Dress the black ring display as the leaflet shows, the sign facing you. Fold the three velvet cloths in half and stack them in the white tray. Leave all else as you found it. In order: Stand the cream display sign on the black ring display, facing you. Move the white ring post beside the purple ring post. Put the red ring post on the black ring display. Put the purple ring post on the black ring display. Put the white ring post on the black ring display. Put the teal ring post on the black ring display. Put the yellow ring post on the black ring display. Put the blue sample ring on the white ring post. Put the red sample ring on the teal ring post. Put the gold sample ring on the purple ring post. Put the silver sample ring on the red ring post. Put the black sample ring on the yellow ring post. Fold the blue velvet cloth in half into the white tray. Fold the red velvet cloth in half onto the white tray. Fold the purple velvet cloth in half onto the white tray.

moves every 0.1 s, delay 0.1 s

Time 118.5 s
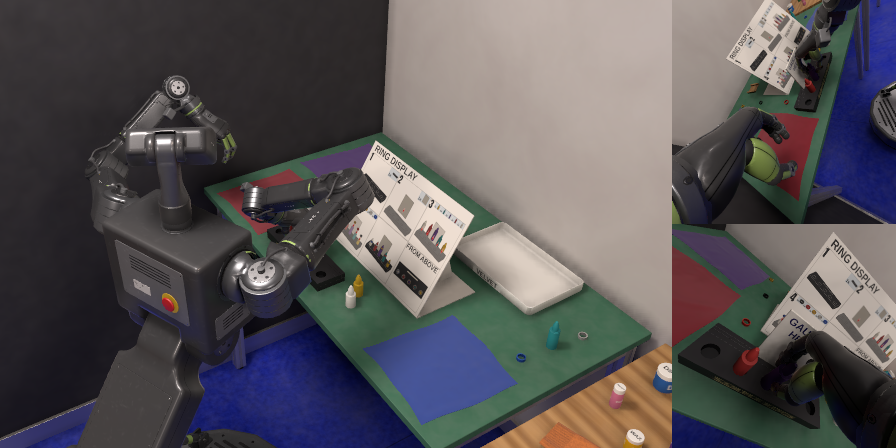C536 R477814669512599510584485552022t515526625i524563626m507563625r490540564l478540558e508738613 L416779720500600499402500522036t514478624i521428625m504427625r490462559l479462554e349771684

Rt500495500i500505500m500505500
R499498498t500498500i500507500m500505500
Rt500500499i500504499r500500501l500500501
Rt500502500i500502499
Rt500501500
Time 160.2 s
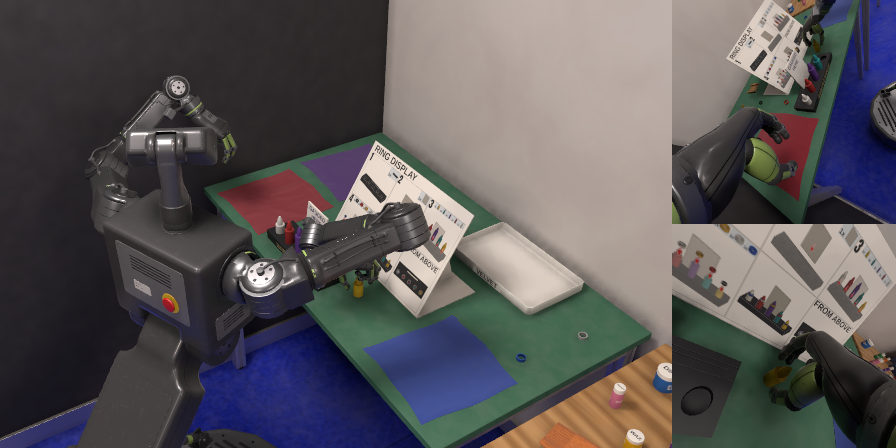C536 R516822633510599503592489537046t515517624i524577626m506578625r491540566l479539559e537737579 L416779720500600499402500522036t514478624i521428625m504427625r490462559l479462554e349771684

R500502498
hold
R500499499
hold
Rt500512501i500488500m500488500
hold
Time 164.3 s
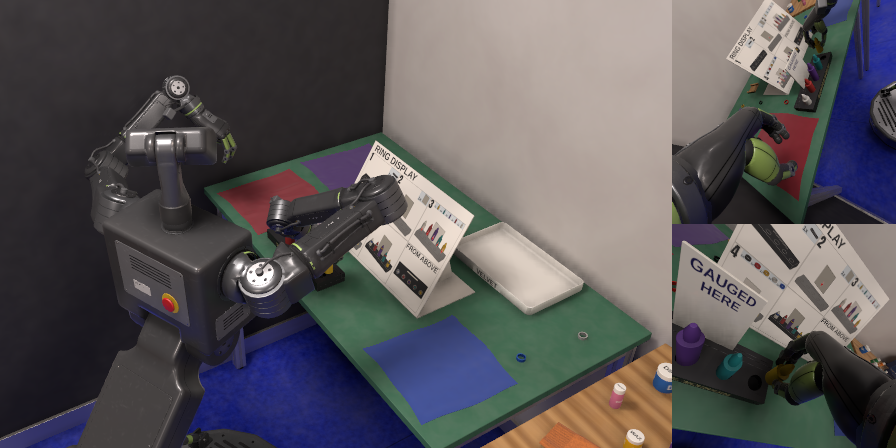C536 R495812643510599502591490540020t515530624i524564625m507565624r490543557l478542552e525732595 L416779720500600499402500522036t514478624i521428625m504427625r490462559l479462554e349771684

R491507504
R494503502500499500500
hold
hold
hold
R500501499
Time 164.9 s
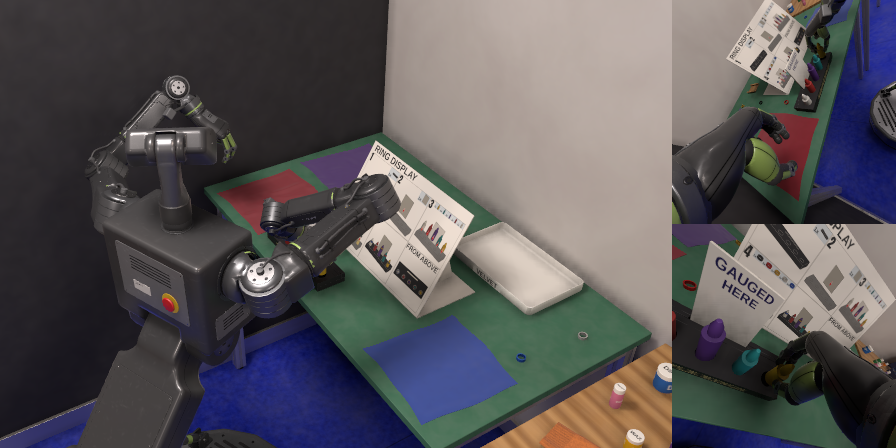C536 R491814645510599502591490541020t515530624i524564625m507565624r490543557l478542551e522734600 L416779720500600499402500522036t514478624i521428625m504427625r490462559l479462554e349771684

R500502500
R500503500
R500503500
R500503500
R500503499
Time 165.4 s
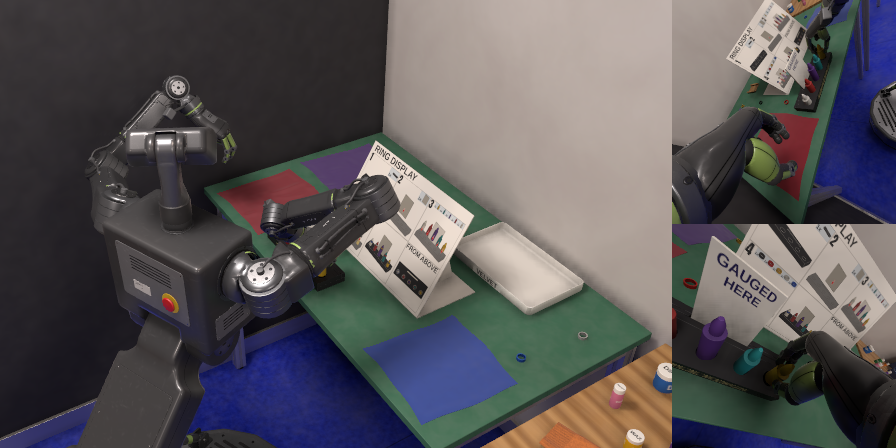C536 R491816645510599502591490541020t515530624i524564625m507565624r490543557l478542551e522735601 L416779720500600499402500522036t514478624i521428625m504427625r490462559l479462554e349771684

R500503499
R500502499
R500502499
hold
hold
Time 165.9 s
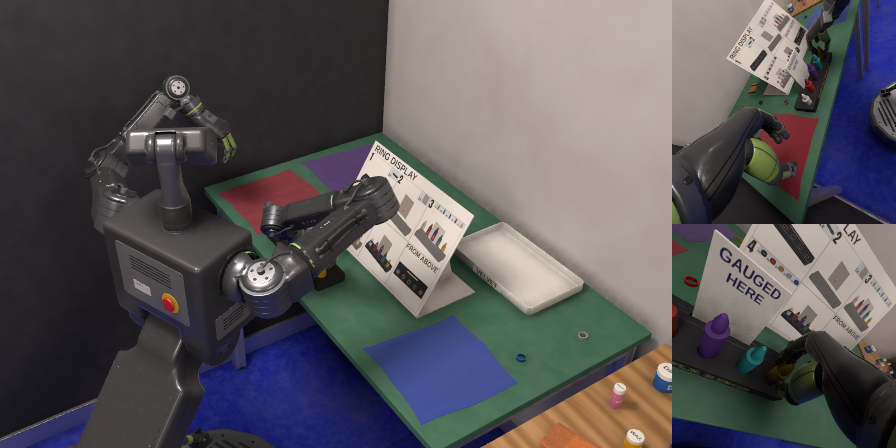C536 R491818645510599502591490541020t515530624i524564625m507565624r490543557l478542551e521736601 L416779720500600499402500522036t514478624i521428625m504427625r490462559l479462554e349771684

hold
R501501498
R501502498
R500503499
R500503499
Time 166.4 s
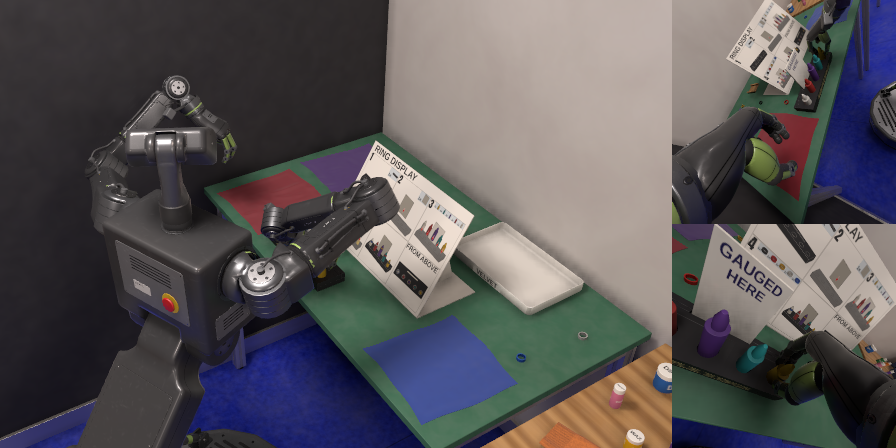C536 R491819645510599502591490541020t515529624i524564625m507565625r490543557l478542551e522737601 L416779720500600499402500522036t514478624i521428625m504427625r490462559l479462554e349771684

R500503499
R500502499
hold
Rt501508498i499495499m499496499r500500499
Rt501510498i499494499
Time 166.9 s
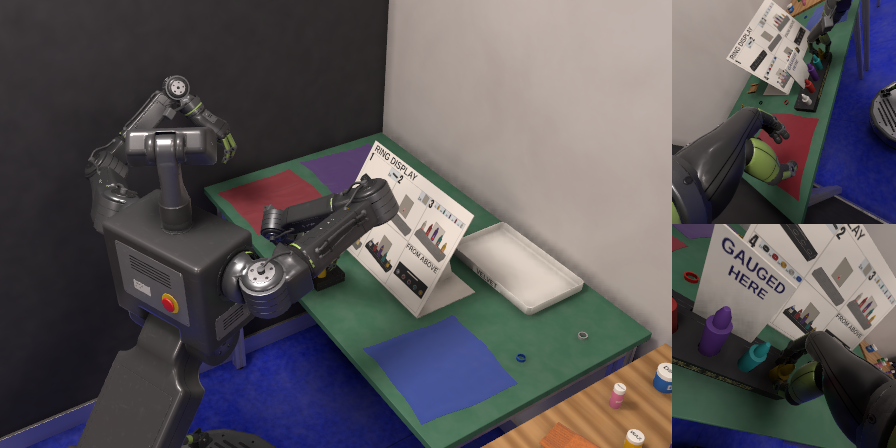C536 R491820645510599502591490541020t515530624i524564625m506565624r490543556l478542551e521738602 L416779720500600499402500522036t514478624i521428625m504427625r490462559l479462554e349771684

Rt501511498m500495499
Rt501508498i499496499m500497499
R500501498t501503499i500499499m500499499
R499500498t500499500i500501500m500501500
Rt500497500i500503500m500503500
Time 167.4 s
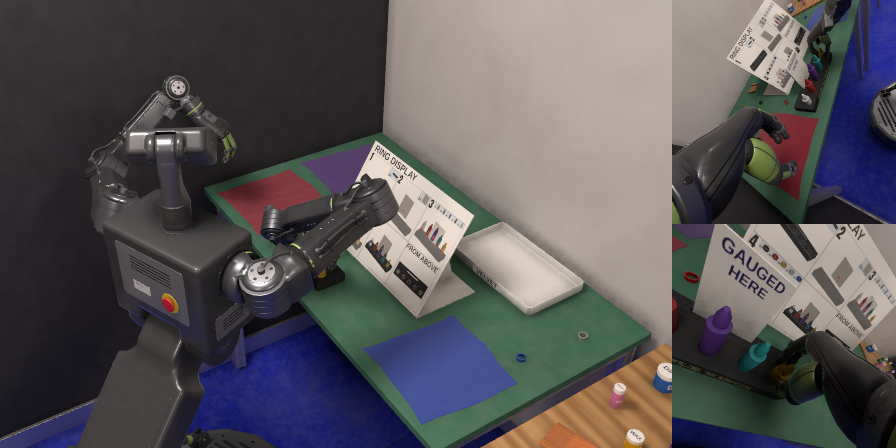C536 R491820645510599502591490541020t515529624i524564625m506565624r490543556l478542551e521738602 L416779720500600499402500522036t514478624i521428625m504427625r490462559l479462554e349771684

Rt500496500i500503500m500503500
R499500498
Rt500499500
Rt500499500i500502500m500501500r500499504l501498502
hold
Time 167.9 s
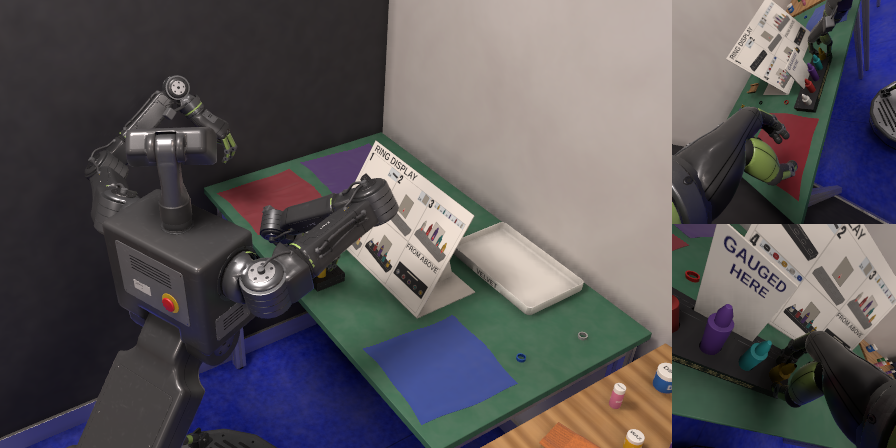C536 R491820645510599502591490541027t514526624i524568625m506568625r490543556l478542551e521738602 L416779720500600499402500522036t514478624i521428625m504427625r490462559l479462554e349771684

Rr500499502
Rr500498503l500499503
R500498499t501499500m500501500r500499505l500499503
R500496499l500499503
R500493499r500501503
R500489498r500500502l501500502
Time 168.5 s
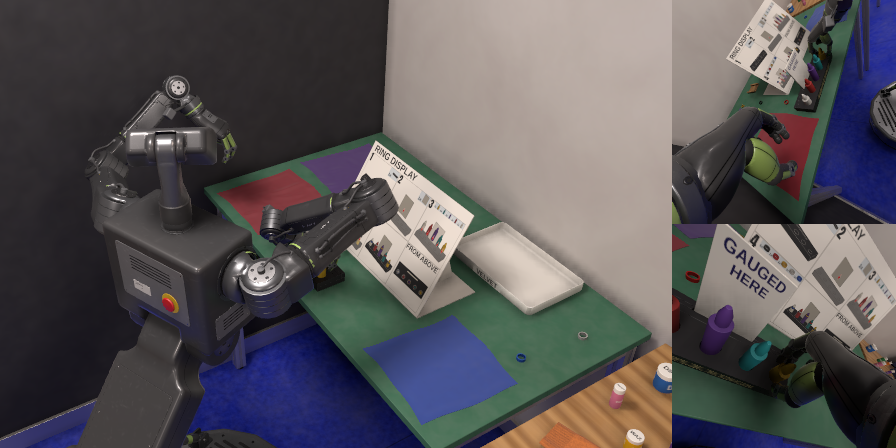C536 R490820645510599502591490541030t515524624i524569625m506569625r490540563l478539556e521738602 L416779720500600499402500522036t514478624i521428625m504427625r490462559l479462554e349771684

R500485498
R498482497r500499501l500500502
R496479497
R497476496
R500474494
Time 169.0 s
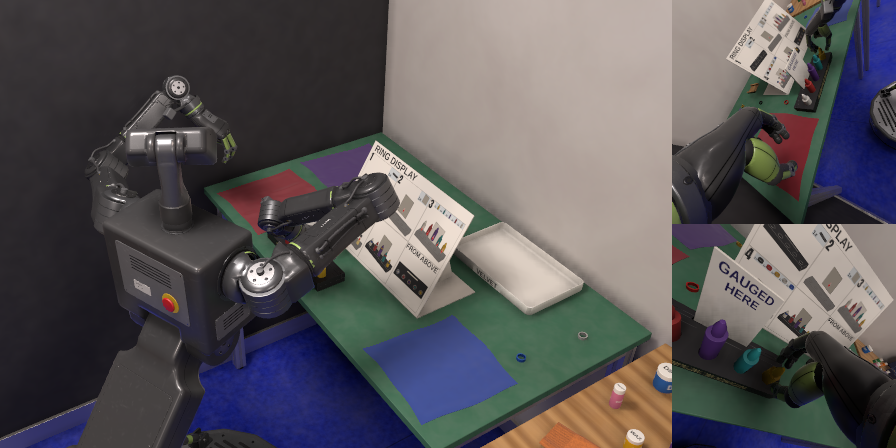C536 R490812644510599502591490541030t515524624i524569625m506570625r490540566l479539559e521733600 L416779720500600499402500522036t514478624i521428625m504427625r490462559l479462554e349771684

R509474488501501501500
R517476482501502501500
R518481482501501501500
R514487487501501501500
R508493493
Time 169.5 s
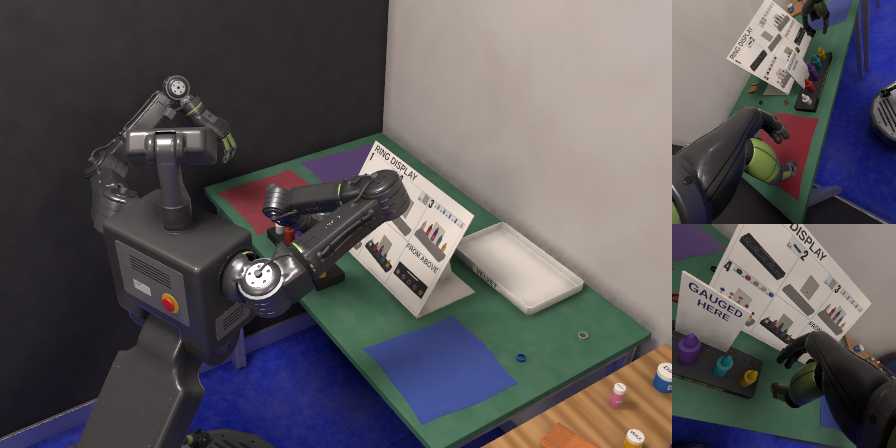C536 R494800638509600503591491540030t515524624i524569625m506570625r490540566l478539559e527725589 L416779720500600499402500522036t514478624i521428625m504427625r490462559l479462554e349771684

hold
hold
hold
Ri500501500m500500501
Rt499496501i499506501m500496499
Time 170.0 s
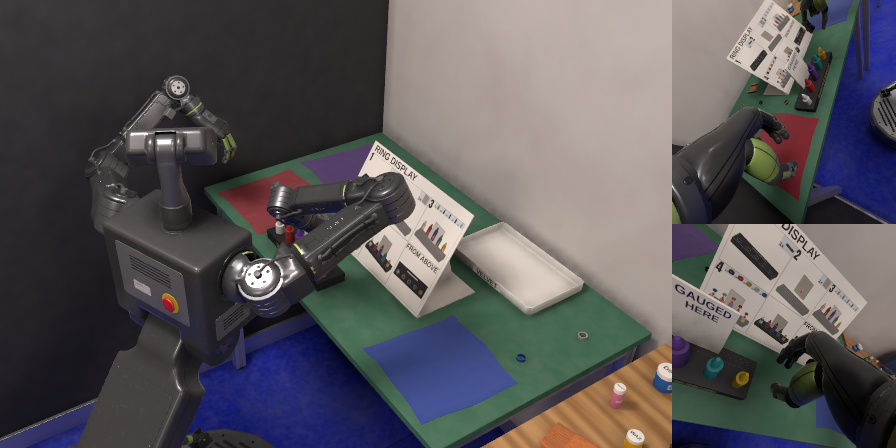C536 R496798637508600503592491539030t515524624i524569625m506570625r490540566l478539559e528724586 L416779720500600499402500522036t514478624i521428625m504427625r490462559l479462554e349771684

Rt499485502i497517502m499484487
Rt500475502i497528501m499474467
Rt501473499i494525498m500481462
Rt501478497i494518496m501492470
Rm501499482
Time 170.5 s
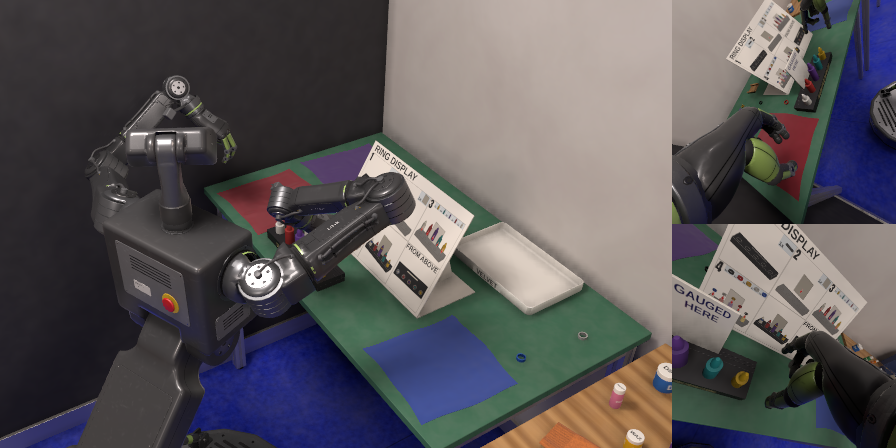C536 R496798637508600503592491539056t515500626i520598627m505544593r490540566l478539559e528724586 L416779720500600499402500522036t514478624i521428625m504427625r490462559l479462554e349771684

hold
Rm500500495
R501499497t499510501i499494501
R508497493t499516501i499488502
R516495487500501501500t500515498i500487501
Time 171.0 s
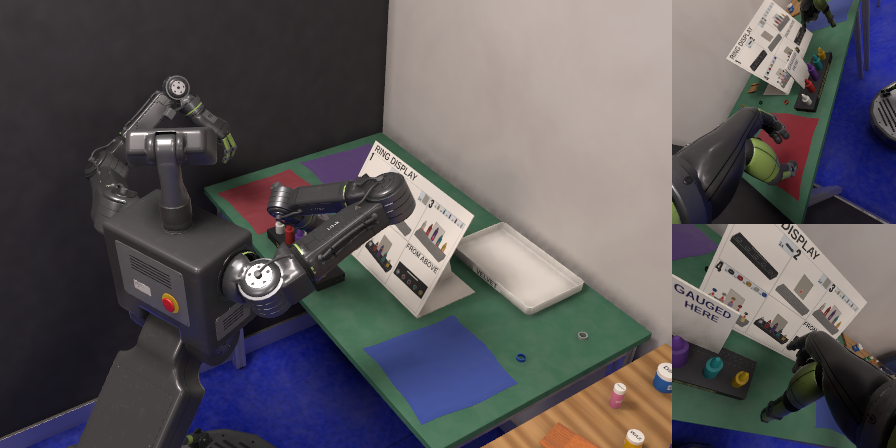C536 R496798637508600503592491539068t515490624i515604624m506544574r490540566l478539559e528724586 L416779720500600499402500522036t514478624i521428625m504427625r490462559l479462554e349771684

R525492479t500511492i500487494
R532491473500502501500t501512485i500489489e518497454
R536490470t501510485i501488483
R536491471499502501500t501511490i501490488
R537494474499502500500t500508496i501491494
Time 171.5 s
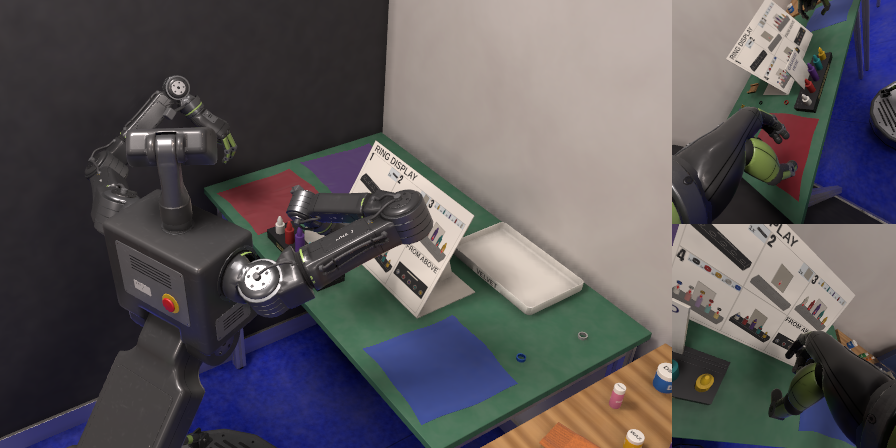C536 R510794626507600503593492537033t516514611i515581614m506544574r490540566l478539559e537724566 L416779720500600499402500522036t514478624i521428625m504427625r490462559l479462554e349771684

R538496476500502500500t500506498i499502502
R540497476500502500500t500502500i500497500
R540497475500503500500t500499500i501496498
R540498476500503500500t500502499i501492496m500500497r500501498l501501498e498518453
R540498477500502500500t500498500i500498499m501500500r499500500l501500501
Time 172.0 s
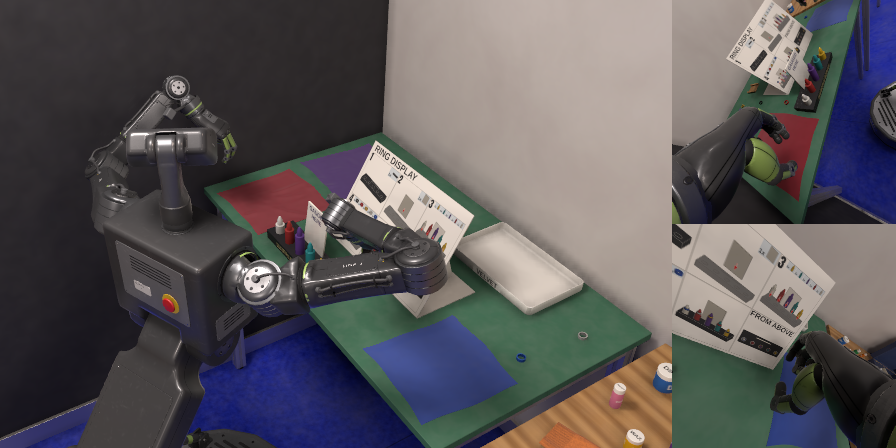C536 R531793613506600502594494533021t516522607i517572608m506544574r490540566l478539559e541733537 L416779720500600499402500522036t514478624i521428625m504427625r490462559l479462554e349771684

R539498477499502500500t501500500i500501501m500500501r500500501
R540499477499503500500
R540503479
R540506480500502500500
R540509481500502501500
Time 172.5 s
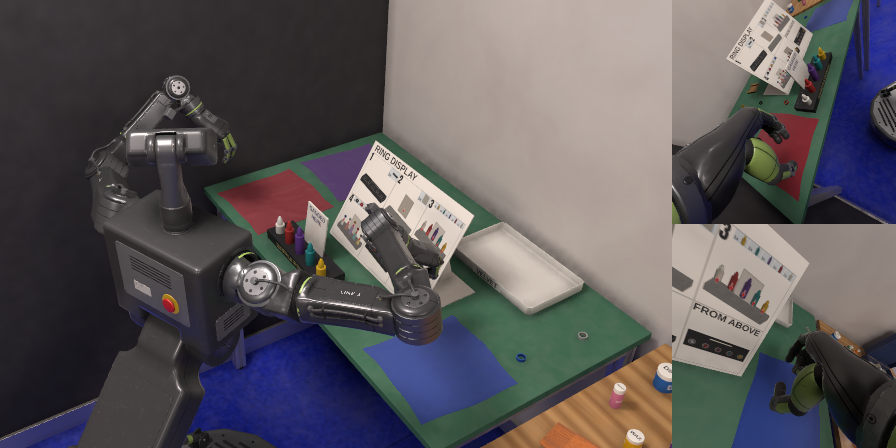C536 R552793601505600501595495530020t517522606i517571608m506544574r490540566l479539560e538744516 L416779720500600499402500522036t514478624i521428625m504427625r490462559l479462554e349771684

R540511482500502501500
R540512482500502501500
R539512482500502500500
R539512482500502500500
R539513482500502501500
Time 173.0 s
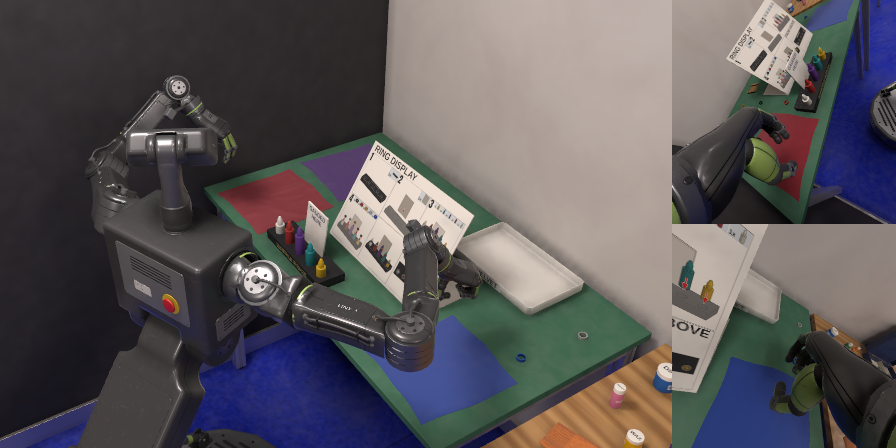C536 R574799591502600500596498526020t517522606i517571608m506544574r490540566l479539560e534752508 L416779719500600499402500522036t514478624i521428625m504427625r490462559l479462554e349771684

R539512483500502501500
R540512483500503500500
R539512483
R536513484500502500500
R531515486
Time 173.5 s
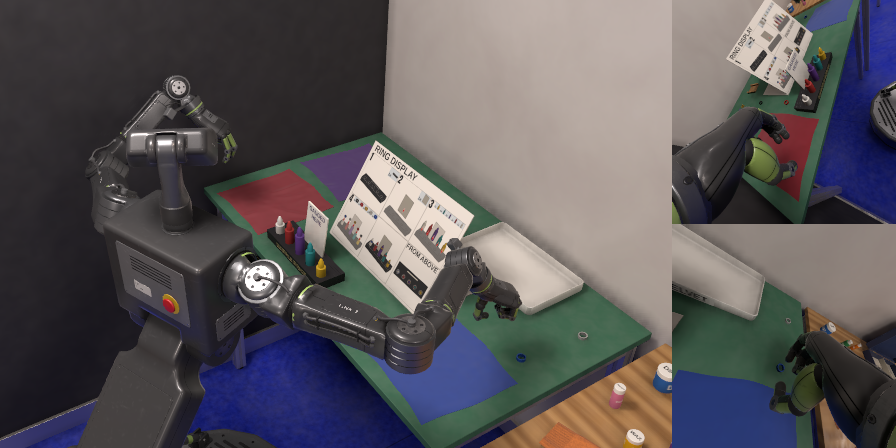C536 R596807582501600500597499522020t517522606i517571608m506544574r490540566l479539560e534752509 L416779719500600499402500522036t514478624i521428625m504427625r490462559l479462554e349771684

R526518489500501500500
R520520492
R515520494
R511516496
R508512497
